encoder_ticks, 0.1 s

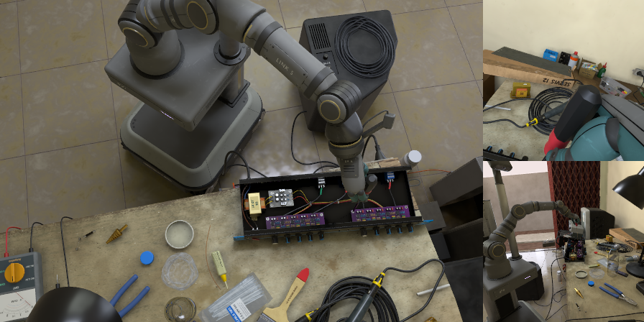R joints -100 41 -25 56 -7 47 75, 141 636 913, -19 41 -89, 91 41 0, 6, tips 10 27 105, 15 52 106, 6 37 63. Torso joints 368. Camera 464 552 1806, -25 -17 -95, -56 83 0
906,2518,1763,2681,1965,2578,2900,6,10,27,105,15,52,106,6,37,63,368

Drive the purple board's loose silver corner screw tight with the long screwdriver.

907,2518,1763,2680,1965,2579,2899,0,15,30,104,13,51,105,5,37,63,368
